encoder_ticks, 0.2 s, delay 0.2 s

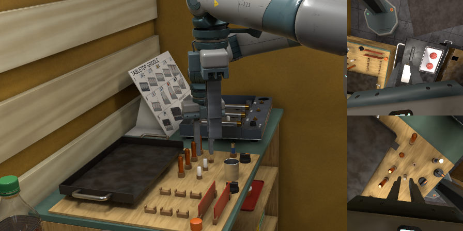R joints 72 43 -85 116 -105 89 157, 525 -197 938, 0 0 -100, -100 -9 0, 28. L joints 113 56 -98 110 106 -97 54, 542 329 1199, 0 0 -100, 0 100 0, 28. Torso joints 797. Base. Camera 629 1234 1528, -1 -95 -31, -100 3 -6
2868,2538,1079,3370,849,3062,3837,28,3336,2690,936,3302,3250,949,2660,28,797,0,0,2048

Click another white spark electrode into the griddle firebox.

2830,2532,1065,3348,806,3033,3827,28,3336,2690,936,3302,3250,949,2660,28,798,0,0,2048
